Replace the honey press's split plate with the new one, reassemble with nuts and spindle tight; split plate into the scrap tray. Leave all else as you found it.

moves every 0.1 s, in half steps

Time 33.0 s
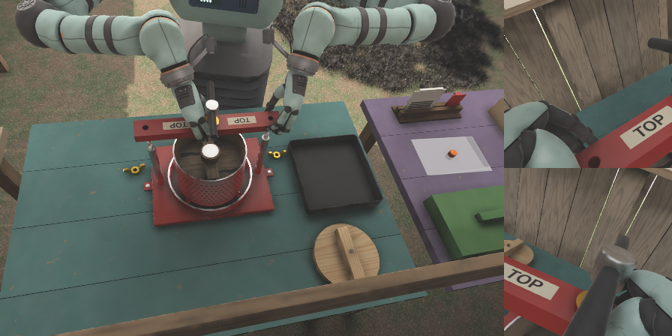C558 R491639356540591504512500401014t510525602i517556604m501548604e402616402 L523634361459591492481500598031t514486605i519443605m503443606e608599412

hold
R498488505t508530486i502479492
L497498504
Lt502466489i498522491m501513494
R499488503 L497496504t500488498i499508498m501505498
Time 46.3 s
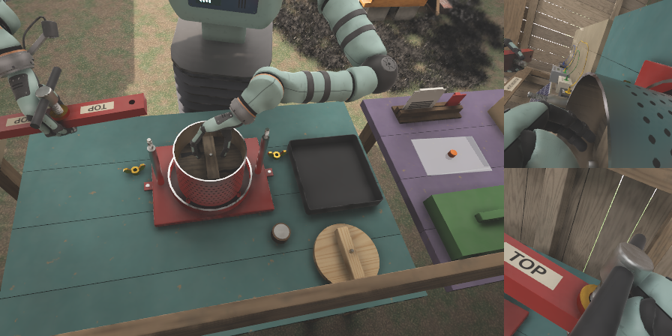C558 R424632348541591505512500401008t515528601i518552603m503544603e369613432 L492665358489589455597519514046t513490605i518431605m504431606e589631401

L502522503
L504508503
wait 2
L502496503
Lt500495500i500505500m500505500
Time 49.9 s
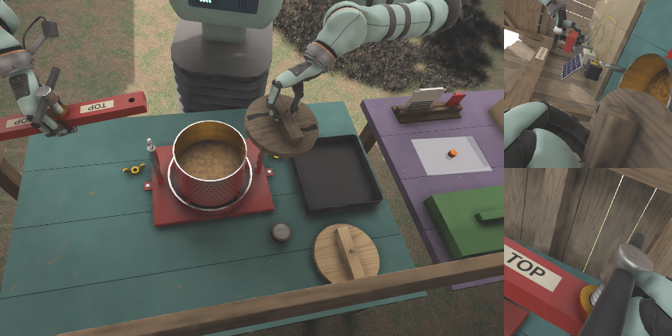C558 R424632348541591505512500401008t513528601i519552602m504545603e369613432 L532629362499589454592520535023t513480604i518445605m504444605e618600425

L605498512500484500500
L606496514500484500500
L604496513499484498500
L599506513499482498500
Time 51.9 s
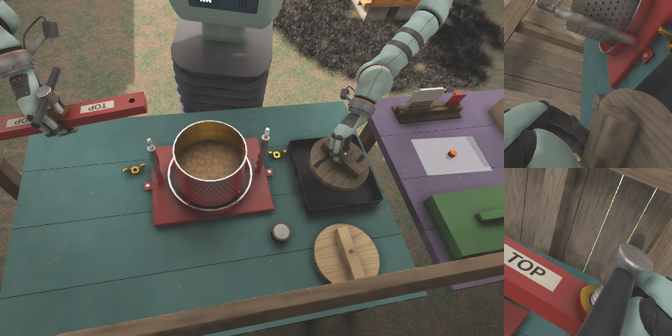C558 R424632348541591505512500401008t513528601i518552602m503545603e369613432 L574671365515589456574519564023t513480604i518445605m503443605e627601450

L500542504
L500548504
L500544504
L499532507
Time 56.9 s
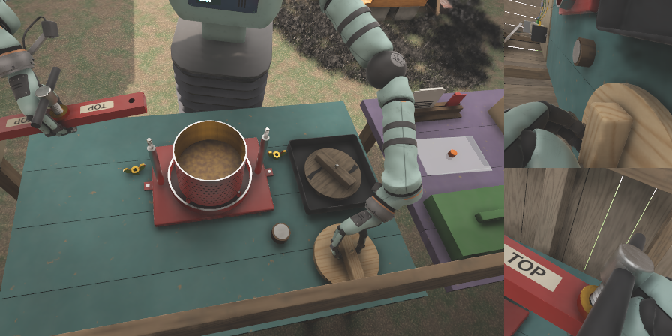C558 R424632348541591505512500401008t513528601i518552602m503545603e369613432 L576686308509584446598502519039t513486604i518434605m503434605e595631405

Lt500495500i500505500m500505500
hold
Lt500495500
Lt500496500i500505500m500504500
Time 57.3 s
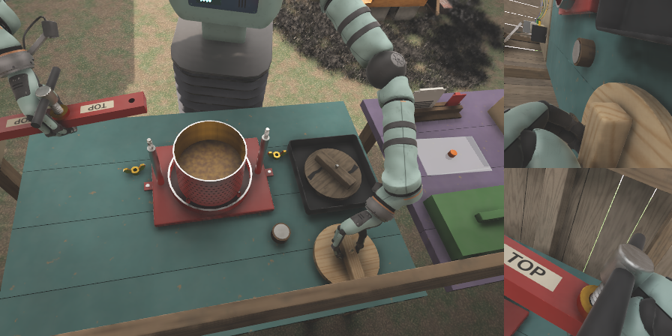C558 R424632348541591505512500401008t513528601i518552602m503545603e369613432 L576686308509584446598502519030t513482605i518439605m503439605e595631405

Lt500496500m500504500
Lt500496500i500504500m500504500
Lt500501500i500505500m500504500
Lt500496499i500502500m500501500
Lt501486497i500507498m500503499
Lt502477493i499512496m500505498
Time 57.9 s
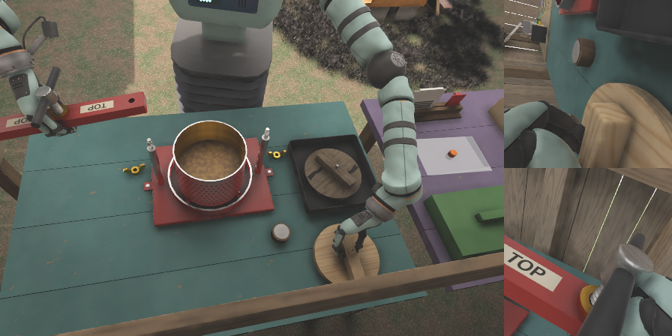C558 R424632348541591505512500401008t513528601i518552602m503545603e369613432 L576686308509584446598502519024t513479605i518443605m503442605e595631405

L500486504t502475491i499514495m500507497
L500468504t502475491i499516495m500509497
L500442504t502476492e512466498
L501416506e520454498
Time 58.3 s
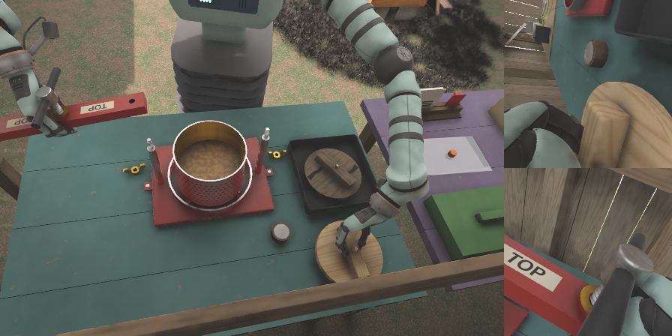C558 R424632348541591505512500401008t513528601i518552602m503545603e369613432 L576678308509584447598502519022t514478604i517443605m503443605e598627405

L501400506e516450500
L501392506e512448498
L500386504e507446496
L498386505e503448496
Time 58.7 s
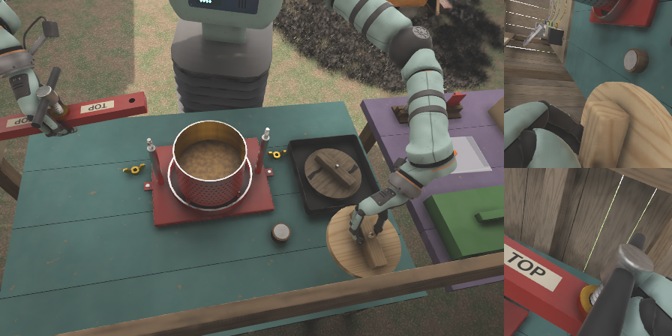C558 R424632348541591505512500401008t513528601i518552602m503545603e369613432 L576655308509584446598501519022t514478604i517443605m503443605e602615407

L490386510e502448499
L477392520e503448501
L459406532e508452509
L436426545t500476492m501508497e510458513
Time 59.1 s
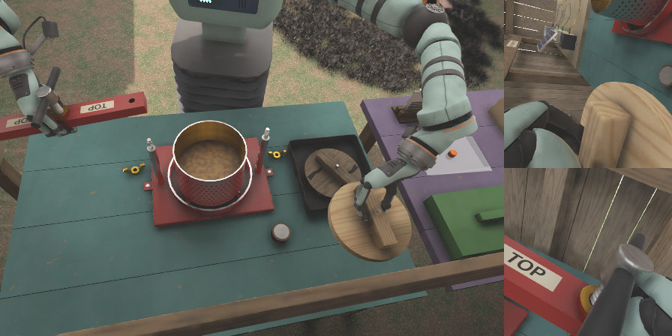C558 R424632348541591505512500401008t513528601i518552602m503545603e369613432 L569635312510584446598501520022t514478604i517443605m503443605e605603409

L419452552e508470509
L412474556e505476509
L407488559e499480503
L407490559e496480500
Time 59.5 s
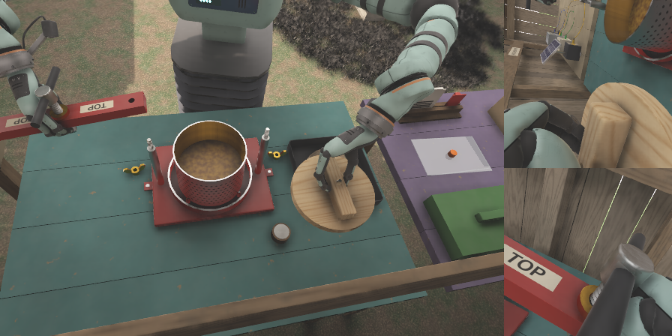C558 R424632348541591505512500401008t513528601i518552602m503545603e369613432 L549630324510584446598501520022t513478605i517443605m504443605e607596412

L406496562e489484492
L408494561e484482488
L407494559e476482481
L407496559e470486475
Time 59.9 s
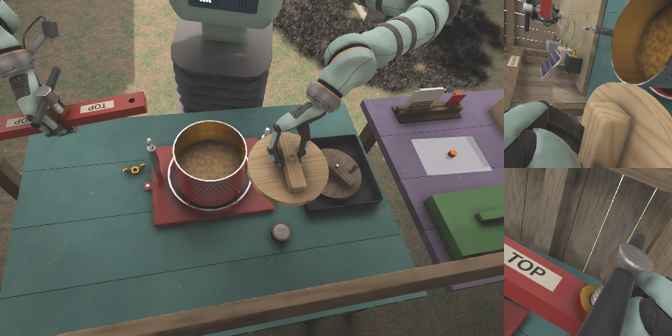C558 R424632348541591505512500401008t513528601i518552602m503545603e369613432 L528630336510584446598501519022t513478605i517443605m504443605e604591410

L410496560e464486472
L408496561
L408494561
L410494560
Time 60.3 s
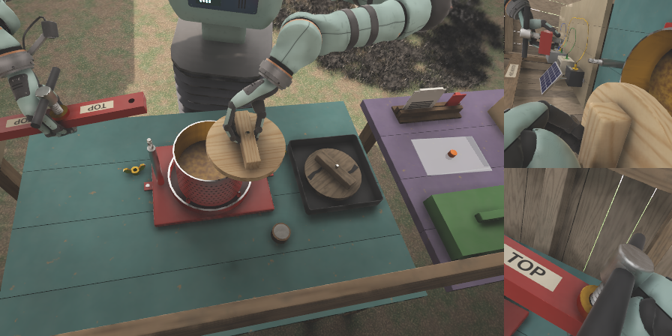C558 R424632348541591505512500401008t513528601i518552602m503545603e369613432 L507630348510584446598501519022t513478605i517443605m504443605e595588404

L413502558
L420514554501502502500
L441532542
L471550526
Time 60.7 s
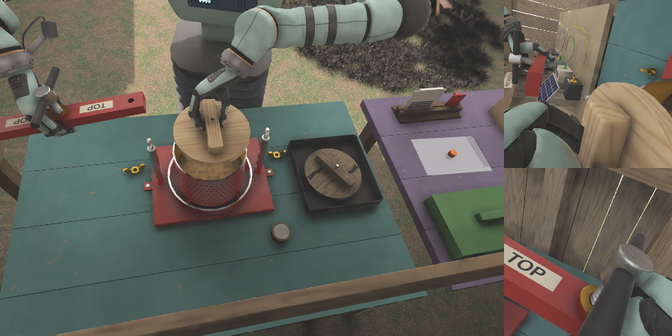C558 R424632348541591505512500401008t513528601i518552602m503545603e369613432 L491636357509584447598501519022t513478605i517443605m504443605e584589397

L492554511
L501546506
L503528505
hold
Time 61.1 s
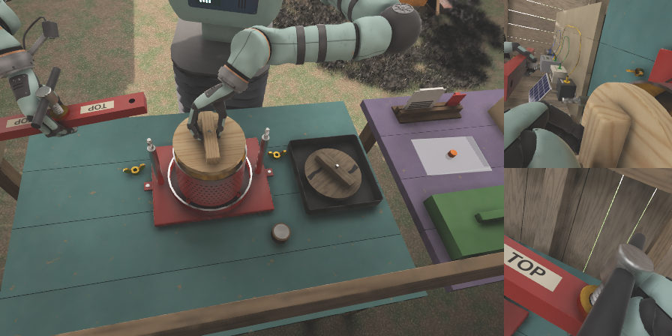C558 R424632348541591505512500401008t513528601i518552602m503545603e369613432 L491646358509584447598502519022t513478605i517443605m504443605e582596395

L503498505
hold
hold
hold
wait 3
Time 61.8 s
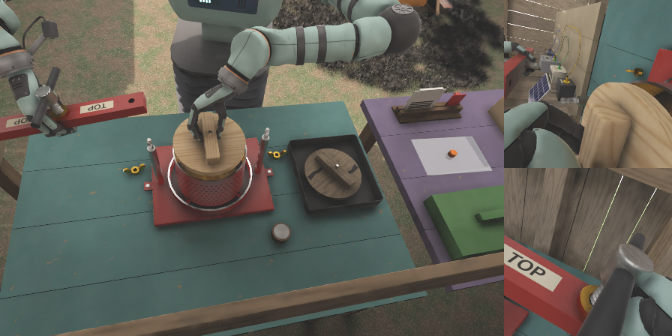C558 R424632348541591505512500401008t513528601i518552602m503545603e369613432 L491646358509584447598502519022t513478605i517443605m504443605e582596395

L506504506497500499500
L507512508496500497500
L504514507
L503514505
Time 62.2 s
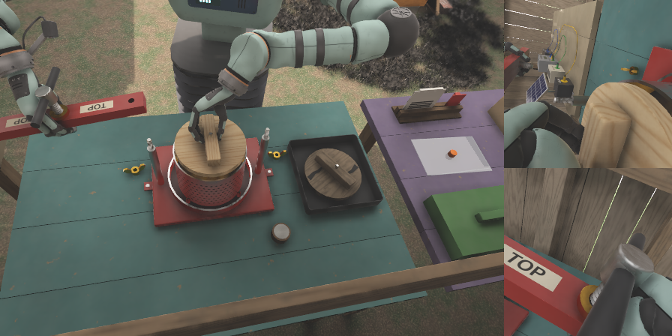C558 R424632348541591505512500401008t513528601i518552602m503545603e369613432 L491649358510583446598501519022t513478605i517443605m504443605e582598394

L504520503500500500500
L503528505
L503538505
L503546505
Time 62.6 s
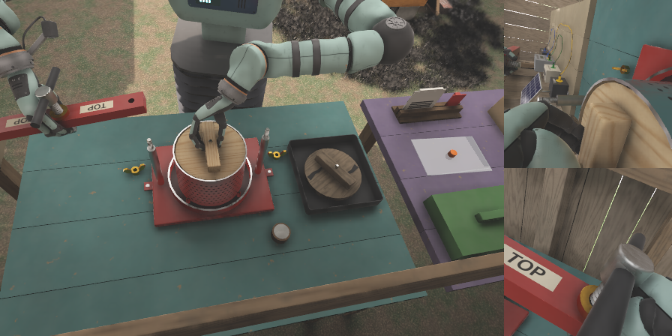C558 R424632348541591505512500401008t513528601i518552602m503545603e369613432 L491656358510584446598500519022t513478605i517443605m504443605e582604394

L503546505
L503544505e495532498
L502534503
L503522505
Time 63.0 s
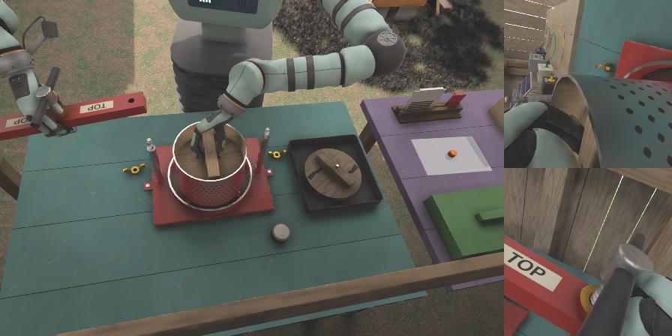C558 R424632348541591505512500401008t513528601i518552602m503545603e369613432 L491667358510583446598500519022t513478605i517443605m504443605e581611393

L503510505
hold
hold
Rm501497500
hold
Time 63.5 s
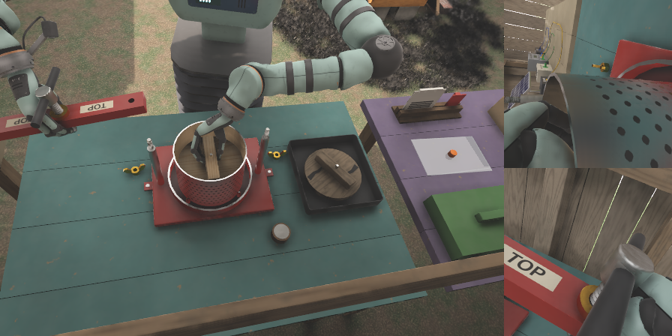C558 R424632348541591505512500401008t513528601i518552602m504545603e369613432 L491668358510584446598501519022t513478605i517443605m504443605e581613394

hold
L500492504
hold
hold
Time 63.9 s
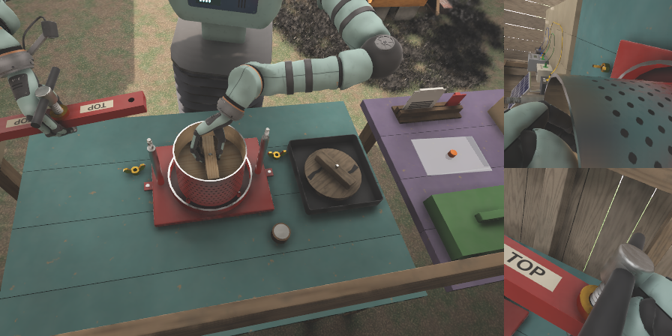C558 R424632348541591505512500401008t513528601i518552602m504545603e369613432 L491668358510584446598500519022t513478605i517443605m504443605e581612393

hold
Lt501488497i500508498m500504499
L505492504t499500500i500501500m500501500
L504490503t500501500i500499500m500499500
L502488503t500501500i500498500m500498500
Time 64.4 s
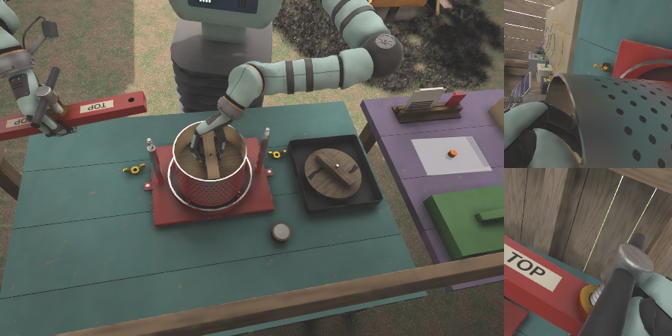C558 R424632348541591505512500401008t513528601i518552602m504545603e369613432 L491667358510583446598501519026t513481605i518442606m504442605e581612393

L503472505t500501500i500498500m500497500
L503454505t500502500i500497500m500497500
L502430503t500508500i500492500m500492500
L504412503t500513500i500487500m500487500
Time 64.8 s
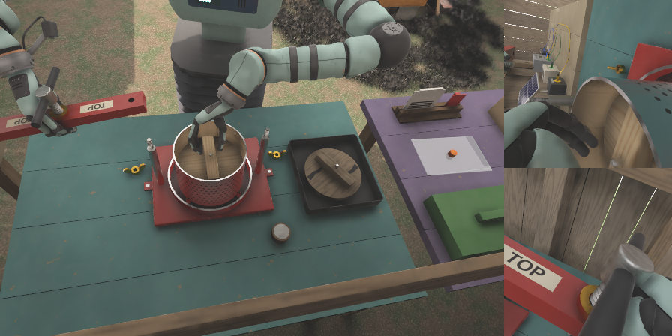C558 R424632348541591505512500401008t513528601i518552602m504545603e369613432 L491656358510583446598501519036t513485605i518436606m503436606e581605394

L511402499t500514500i500486500m500486500
L522402490503498501500
L547426469505494502500
L570454449505492502500
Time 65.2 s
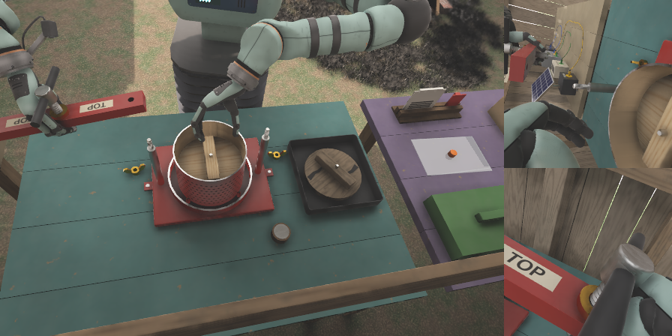C558 R424632348541591505512500401008t513528601i518552602m504545603e369613432 L498639353511585448598501521059t513497605i518425606m503424605e586592397

L582476438505490502500
L586490436508490502500
L586496436508490502500
L586496436505490502500
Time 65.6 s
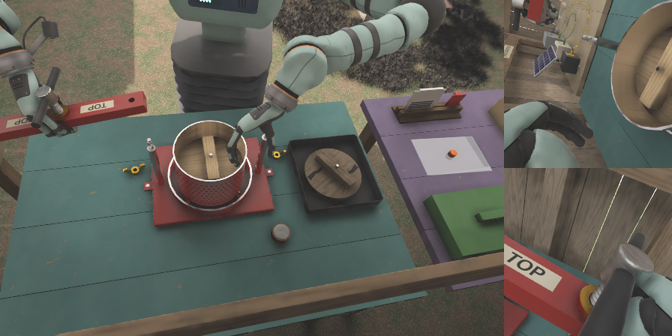C558 R424632348541591505512500401008t513528601i518552602m504545603e369613432 L516637338513588454596501528060t513497605i518425606m503424605e594591402

L584502437505490502500
L583514440507490501500
L572540448505492502500e503526496
L555566460503492501500
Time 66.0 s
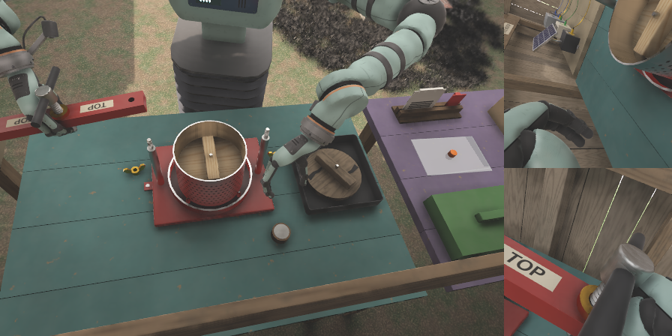C558 R424632348541591505512500401008t513528601i518552602m504545603e369613432 L533644325514590460594500535060t513497605i518425606m503424605e597596404

L534588479
L515598494500498500500
L505600502
L502592503
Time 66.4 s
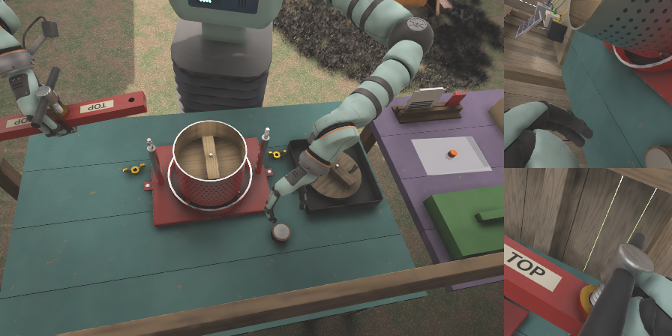C558 R424632348541591505512500401008t513528601i518552602m504545603e369613432 L536666322515591461593500536060t513497605i518425606m503424605e597607402

L501572506
L501546506
L503522505
hold
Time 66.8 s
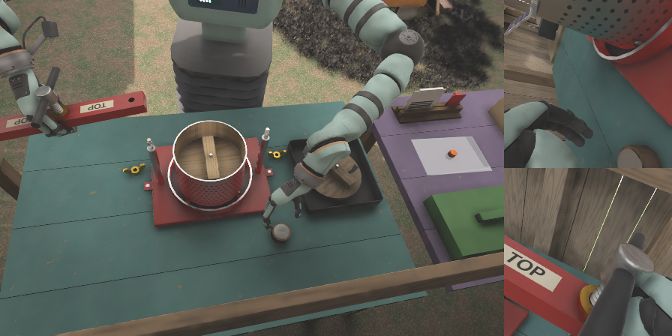C558 R424632348541591505512500401008t513528601i518552602m504545603e369613432 L536676322515591461593500536060t513497605i518425606m503424605e596613401

hold
hold
hold
L503516501i500502500m500503500
L503538498t500498500i500504500m500505500e483522491
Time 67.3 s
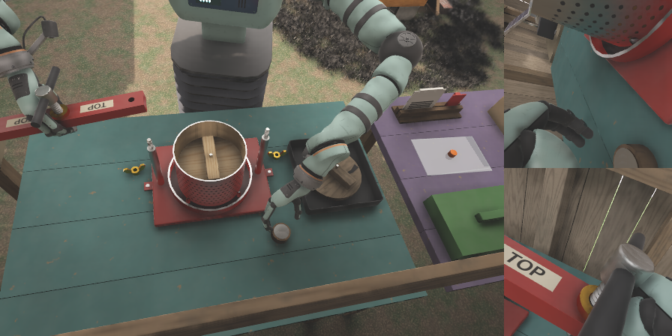C558 R424632348541591505512500401008t513528601i518552602m504545603e369613432 L536679322515591461593500536059t513497605i518426606m503425605e595614401

Rm500498500 L503548498
L503546498t500498500i500504500m500504500
L504540503t500497500
L505526504
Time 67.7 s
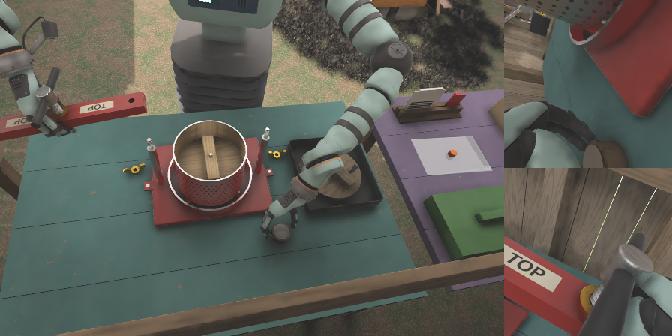C558 R424632348541591505512500401008t512528601i518552602m503545603e369613432 L536689321515591461593500536052t513495605i518430606m504430606e593620400

L503512505
Lt500497500
Lt500499500i500501500m500501500
Lt500492499i500506499m500504499
Lt500498500i500503500m500503500
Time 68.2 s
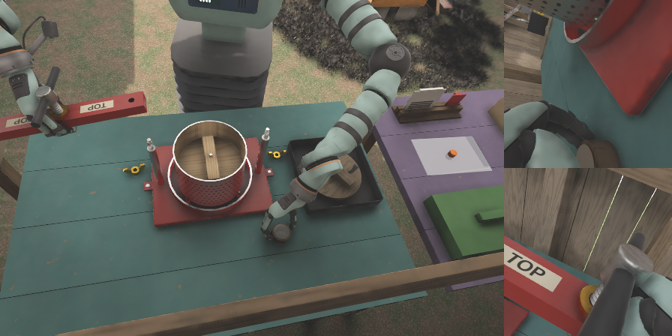C558 R424632348541591505512500401008t512528601i518552602m503545603e369613432 L536690321515591461593500536047t513491605i518432605m504431605e592622400

Lt500496500i500505500m500505500
Lt500501500i500505500m500505500
Lm500501500
Lt500497500i500501500m500501500
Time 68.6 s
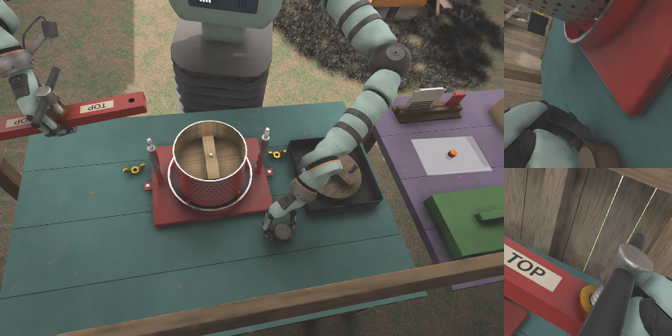C558 R424632348541591505512500401008t512528601i518552602m503545603e369613432 L536690321515591461593500536042t513491605i518437605m504435605e592621400

Lt500487498i500504499m500502499
Lt501479496i500509498m500506498
L500496504t501478496i500512497m500507498
L500494504i499514497m500510498
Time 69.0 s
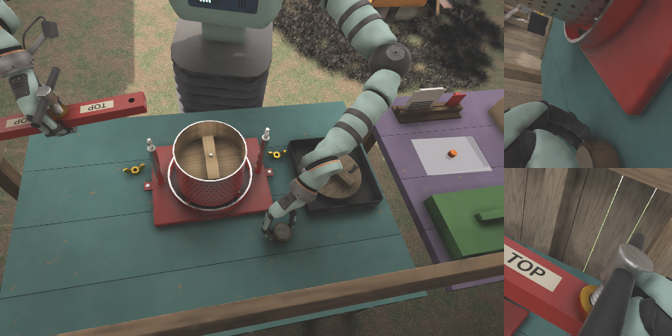C558 R424632348541591505512500401008t512528601i518552602m503545603e369613432 L536690321515591461593500536038t513487604i518437605m503434605e592621400

L502476503
L502454503t501480496
L501428506i499512498
L501408506t500485498i500508499m501507499
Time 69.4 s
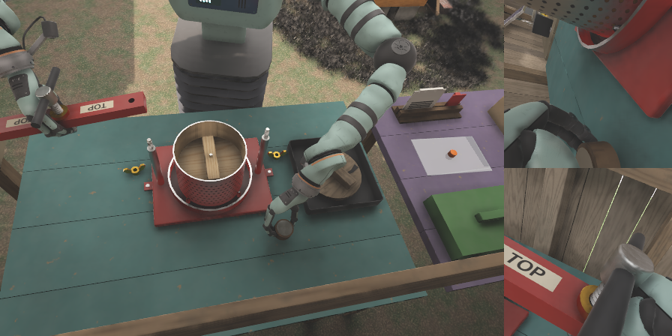C558 R424632348541591505512500401008t512528601i518552602m503545603e369613432 L536681321515591460593500536038t513487604i518438605m503435605e594617401

L500394504
L500390504t501482497i500510498m501508498e505444502
L501388506t501480496i499511498m501509498e504444503
L499388507t501479495i499512497m501509497e499446503
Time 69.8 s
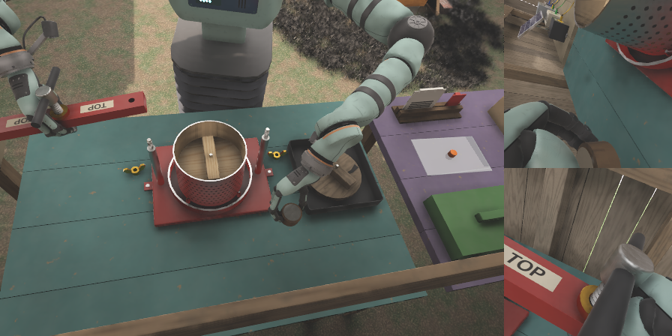C558 R424632348541591505512500401008t512528601i518552602m503545603e369613432 L536658321515590460593500536038t513487605i518438605m503435606e597604402

L485396518
L468406532
L446432551
L430456562
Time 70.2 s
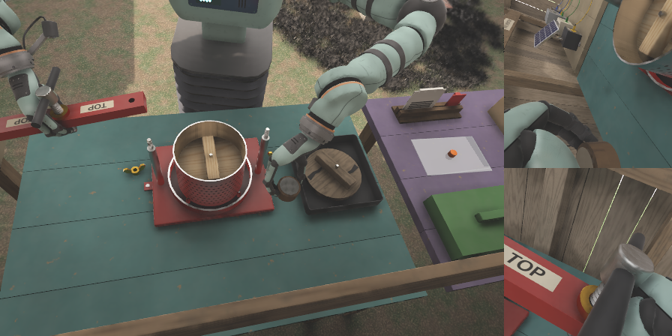C558 R424632348541591505512500401008t512528601i518552602m503545603e369613432 L529639327515590460593500536038t513487604i518439605m504435605e596593403

L422480569
L418492571
L418496571
L419498573
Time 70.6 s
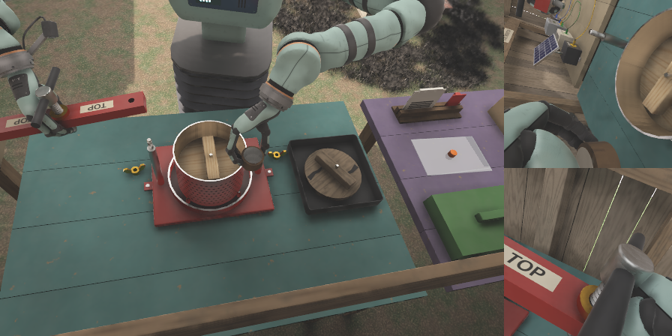C558 R424632348541591505512500401008t512528601i518552602m503545603e369613432 L510637342516590460593500536038t513487604i518439605m504435605e591588401

L419502573
L422510569e445488476
L440538557e450508476
L461564540e463538475
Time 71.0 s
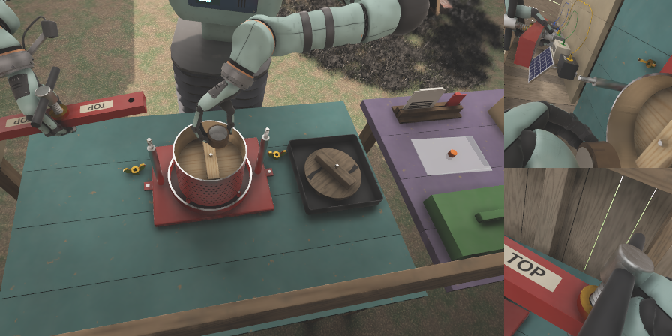C558 R424632348541591505512500401008t512528601i518552602m503545603e369613432 L494642356516590460593500536038t513487604i518439605m504435605e580587396

L482562521e480546481
L498544508e490532490
L505522504e493518495
Rt502526488 Le496508497
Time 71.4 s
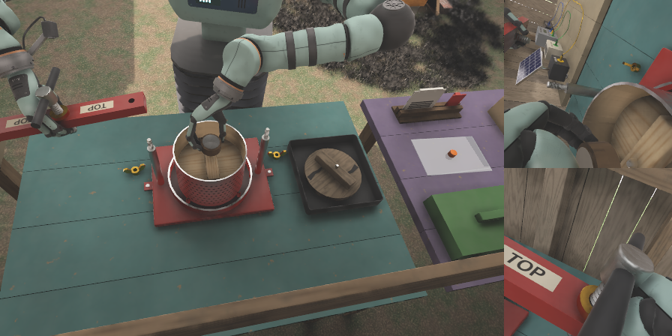C558 R424632348541591505512500401008t512528601i518552602m503545603e369613432 L491652358516591461593500536038t513487604i518439605m504435605e577594393

hold
hold
L502508503499500498500
L501522506497500495500
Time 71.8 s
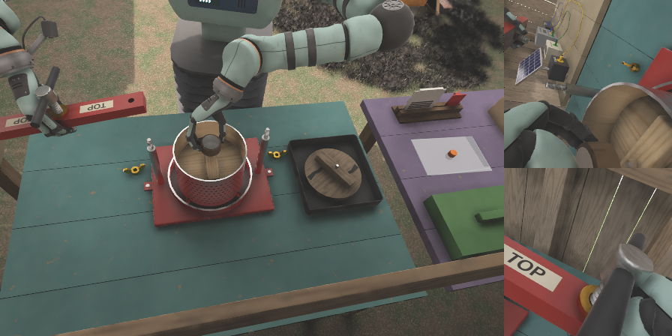C558 R424632348541591505512500401008t513528601i518552602m503545603e369613432 L491654358516590460593499536038t513487604i518439605m504435605e577594393

L501524506497500495500
L501520506498500497500
L501516506
L503514505499500498500
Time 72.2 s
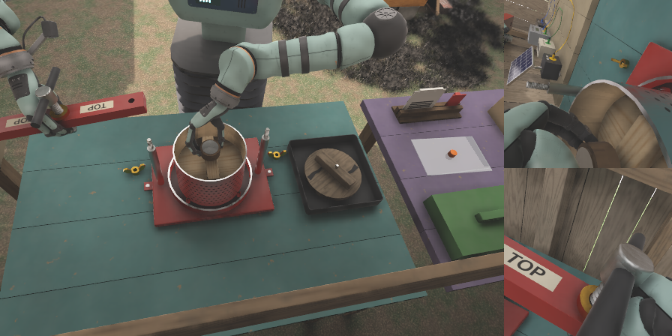C558 R424632348541591505512500401008t513528601i518552602m503545603e369613432 L490659358519589459593497536038t513487604i518439605m504435605e575598392

L504512503
L504508503
hold
L503498505
